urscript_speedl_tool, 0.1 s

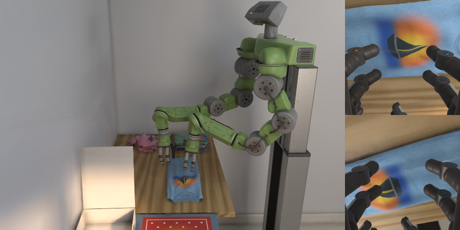R -31 804 1564, 13 99 -3, 27 -1 96, 57, tips 18 -36 146, 18 36 147, -18 37 147, -18 -36 147. L 80 804 1500, -14 99 3, -14 1 -99, 57, tips 19 37 146, 18 -36 147, -18 -36 147, -18 36 147. Base. Camera 910, 0 33 94, 100 1 0

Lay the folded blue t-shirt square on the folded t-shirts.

speedl(in_tool([-0.003, -0.023, 0.003, 0.01, -0.02, -0.18]), a=5) # right
rq_move(140) # right
set_thumb([0.000, 0.000, 0.000]) # right
set_index([0.000, 0.000, 0.000]) # right
set_middle([0.000, 0.000, 0.000]) # right
set_ring([0.000, 0.000, 0.000]) # right
speedl(in_tool([0.008, -0.018, -0.002, 0.04, 0.01, 0.24]), a=5) # left
rq_move(139) # left
set_thumb([0.000, 0.000, 0.000]) # left
set_index([0.000, 0.000, 0.000]) # left
set_middle([0.000, 0.000, 0.000]) # left
set_ring([0.000, 0.000, 0.000]) # left
set_base([0.000, 0.000, 0.00])
